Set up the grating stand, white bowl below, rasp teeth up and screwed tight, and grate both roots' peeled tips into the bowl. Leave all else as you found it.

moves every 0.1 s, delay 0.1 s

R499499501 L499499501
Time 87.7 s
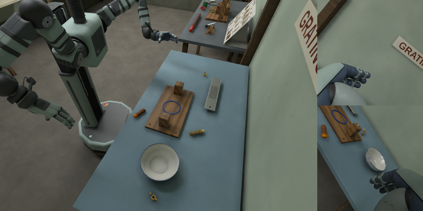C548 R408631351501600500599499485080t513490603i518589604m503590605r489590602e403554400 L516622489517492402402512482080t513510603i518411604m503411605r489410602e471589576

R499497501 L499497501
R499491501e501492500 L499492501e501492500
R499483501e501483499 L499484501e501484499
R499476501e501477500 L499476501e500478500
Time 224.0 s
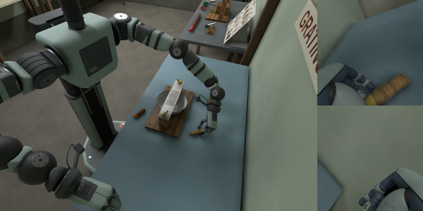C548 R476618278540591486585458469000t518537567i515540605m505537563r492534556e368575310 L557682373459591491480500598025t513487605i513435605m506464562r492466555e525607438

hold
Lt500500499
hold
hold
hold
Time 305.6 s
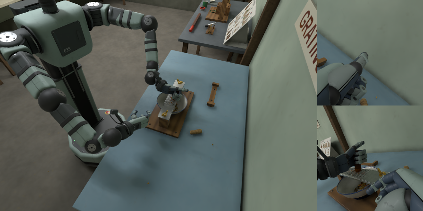C548 R484652380501537593600500499025t513513604i513566605m505537562r491534555e403616363 L527648390524510403404488475000t548417566i519465549m504467546r490468543e489599486

L508502529t499500500
L516503551t498499500
L516501548r499498497
L504502514t498499500
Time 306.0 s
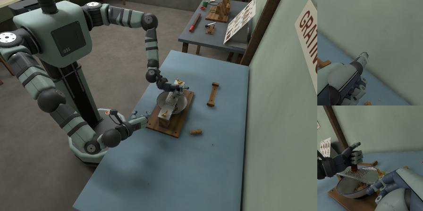C548 R484652380501537593600500499025t513513604i513566605m505537562r491534555e403616363 L530649400524510403404487475000t548417566i520465549m504467546r490469542e489598489

L491503475
L483502453r500498497
L482503455
L491502487
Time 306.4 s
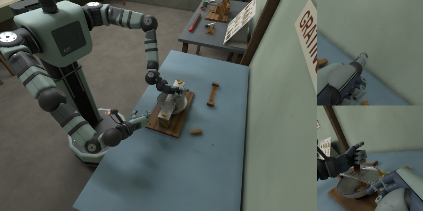C548 R484652380501537593600500499025t513513604i513566605m505537562r491534555e403616363 L527649391524510403404488475000t547417566i519465549m504467545r490469541e489599486

L507502527
L517502550
L517501549
L504503515
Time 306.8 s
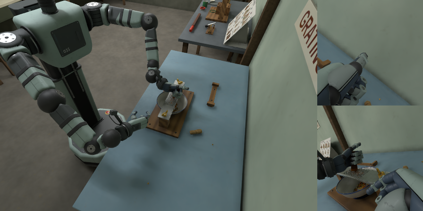C548 R484652379501537593600500499025t513513604i513566605m505537562r491534555e403616363 L530649400524510403404487475000t547417566i520465549m504467545r490469540e489597488

L492502479t501500500
L489503473
Lt502501500
L498502498t504502501
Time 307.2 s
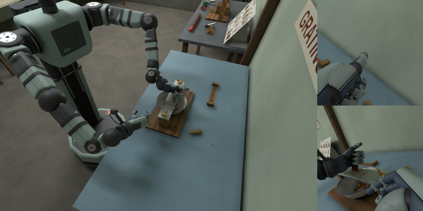C548 R484652380501537593600500499025t513513604i513566605m505537562r491534555e403616363 L528649396524511404404488475000t548417566i519465549m504467545r490469540e489597487

Lt505502501
hold
hold
L497502496
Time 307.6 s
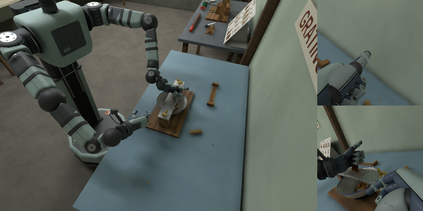C548 R484652380501537593600500499025t513513604i513566605m505537562r491534555e403616363 L528649396524511403404488475000t553419567i519465549m504467545r490469540e489597487

L491502479497499500500t501500500
L486501465496499500500
L494502489
L507502525t499500500
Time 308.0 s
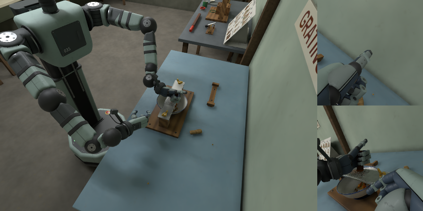C548 R484652380501537593600500499025t513513604i513566605m505537562r491534555e403616363 L525649387524509403404487475000t555420567i519465549m504467545r490469540e488600482

L516503548
L517501548
L505503516
L493503478
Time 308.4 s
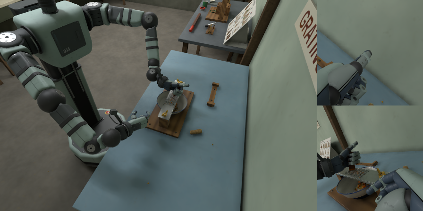C548 R484652380501537593600500499025t513513604i513566605m505537562r491534555e403616363 L530649402525509403404487474000t554420567i520465549m504467545r490469540e490596490

R499500500 L484502455
L482501454
L494502488
L508500526
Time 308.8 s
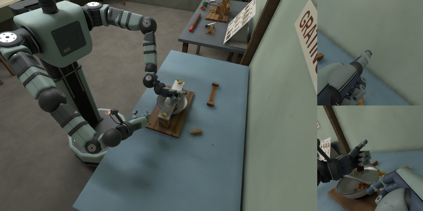C548 R484652380501537593600500499025t513513604i513566605m505537562r491534555e403616363 L525649387524509403404487475000t554420567i520465549m504467545r490469539e488599481

L516502550
L517502549
L505502514
L492501476
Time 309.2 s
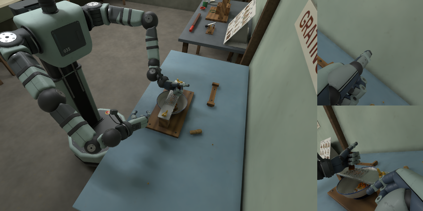C548 R484652380501537593600500499025t513513604i513566605m505537562r491534555e403616363 L531649403525509403404487474000t554420567i520465549m504467545r490469540e490596490

L483502454
L482501454
L494501489
L508501527
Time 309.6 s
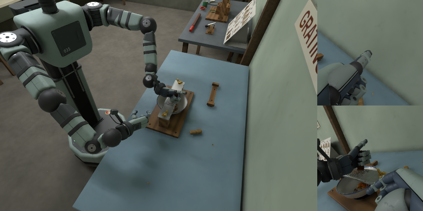C548 R484652380501537593600500499025t513513604i513566605m505537562r491534555e403616363 L525649387524509403404487475000t555420567i520465549m504467545r490469539e488599481

L517501550
L518497549
L509488527
L499477499
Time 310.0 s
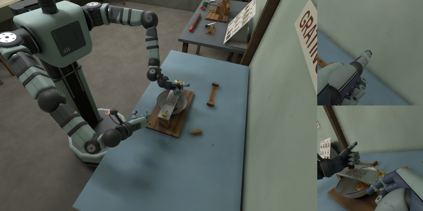C548 R484652380501537593600500499025t513513604i513566605m505537562r491534555e403616363 L531649404525509404404487474000t555420567i520465549m504467545r490469540e490595489

L496478489
hold
hold
hold
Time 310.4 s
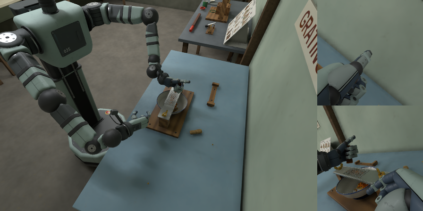C548 R484652379501537593600500499025t513513604i513566605m505537562r491534555e403616363 L530643401525508403404487475000t555420567i519465549m504467545r490469540e490591491

L499501499
L495509490501501500500
L492517482
L494515486
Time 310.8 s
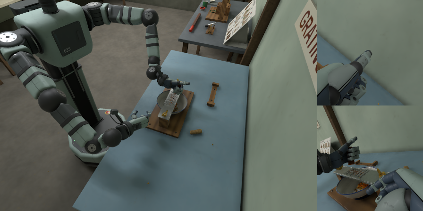C548 R484652380501537593600500499025t513513604i513566605m505537562r491534555e403616363 L529646398524509403404487475000t555420567i519465549m504467545r490469540e490592489

L497508495
L499503501
L498502499
L491503481
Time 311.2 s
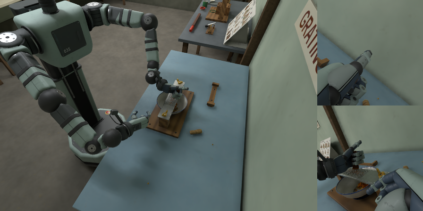C548 R484652380501537593600500499025t513513604i513566605m505537562r491534555e403616363 L528649396524509403404487475000t555420567i519465549m504467545r490469540e489596485

L486503468
L495503490
L508503525500500500500
L517502548
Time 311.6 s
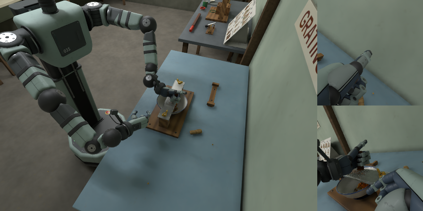C548 R484652379501537593600500499025t513513604i513566605m505537562r491534555e403616363 L526649390523509403404487476000t555420567i520465549m504467545r490469540e488598481

L516502547
L504503515
L491502477
L482503454
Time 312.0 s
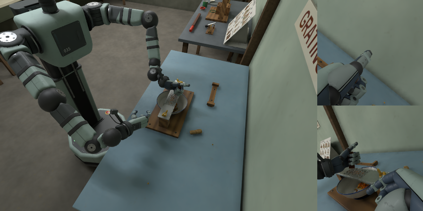C548 R484652380501538593600500499025t513513604i513566605m505537562r491534555e403616363 L531650401524510403404488475000t555420567i520465549m504467545r490469539e489595489

L480502452
L492502486
L506501524
L515502546
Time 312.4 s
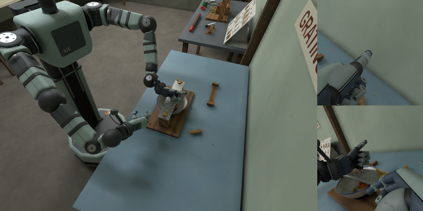C548 R484652379501537593600500499025t513513604i513566605m505537562r491534555e403616363 L526650390523510403404488476000t555420567i520465549m504467545r490469540e488597481

L518499549
L509488526
L499477500
L495479489
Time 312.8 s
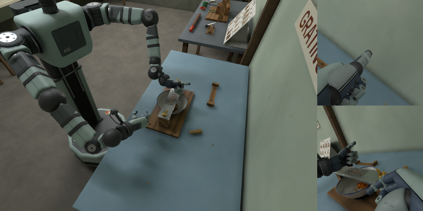C548 R484652380501537593600500499025t513513604i513566605m505537562r491534555e403616363 L531647404524509403404487475000t555420567i520465549m504467545r490469540e490593490

hold
hold
L499499501
hold
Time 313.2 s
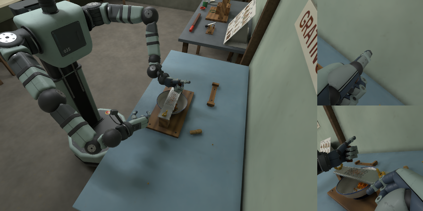C548 R484652380501537593600500499025t513513604i513566605m505537562r491534555e403616363 L530644401524509403404487475000t555420567i520465549m504467545r490469540e490590490

L498500500
L497505497
L497510494
L496512493
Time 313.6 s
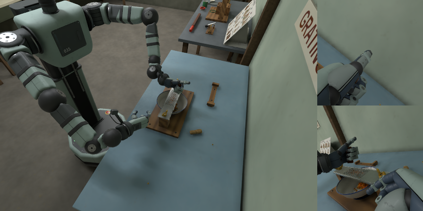C548 R484652380501537593600500499025t513513604i513566605m505537562r491534555e403616363 L530645401524509403404487475000t555420567i520465549m504467545r490469540e490591489

L497511495
L497508498
L498507500
hold
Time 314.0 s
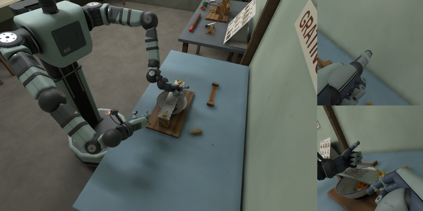C548 R484652380501537593600500499025t513513604i513566605m505537562r491534555e403616363 L529650399524509403404487475000t555420567i520465549m504467545r490469540e489595486

hold
hold
hold
Lm500498499r500498500
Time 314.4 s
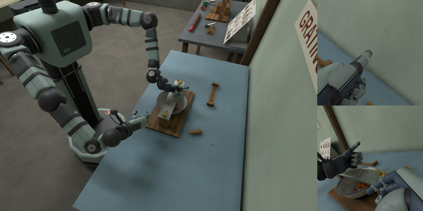C548 R484652380501537593600500499025t513513604i513566605m505537562r491534555e403616363 L529650398524509403404487475000t555420567i520465549m504467545r490469540e489595486

L499500501i499498504m500497510r500498511
Li499492514m500491519r500493520
Li499491516m500490521r500489523
Li500491513m500487518r499488518
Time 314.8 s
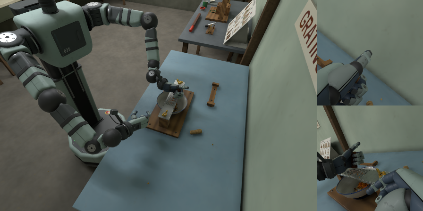C548 R484652380501537593600500499025t513513604i513566605m505537562r491534555e403616363 L529650398524510403404487475000t555420567i518462558m504463558r490466554e489595486

Li501494507r499491511
L499498501i501494505m500496504r500497503
Li500496503
Li500499500m500501499r500501498
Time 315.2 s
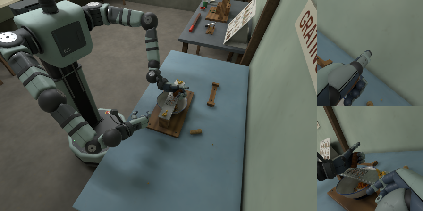C548 R484652380501537593600500499025t513513604i513566605m505537562r491534555e403616363 L529650399524509403404487475000t554420567i519453569m504453571r490456567e489595486

Li500502498m500501499r500501499
hold
Li500502498
hold
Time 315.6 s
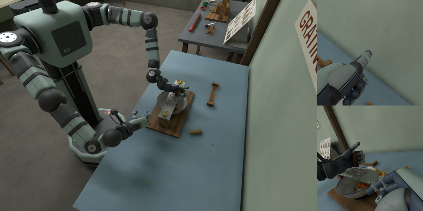C548 R484652380501537593600500499025t513513604i513566605m505537562r491534555e403616363 L529650399524509403404487475000t554420567i519454567m504454570r490457566e489595486

Li500501499
Li500501499
L498499500
hold
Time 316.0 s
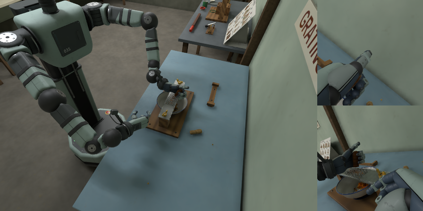C548 R484652380501537593600500499025t513513604i513566605m505537562r491534555e403616363 L529650399524509403404487475000t554420567i519455566m504454570r490457566e489595486

hold
hold
hold
hold
hold
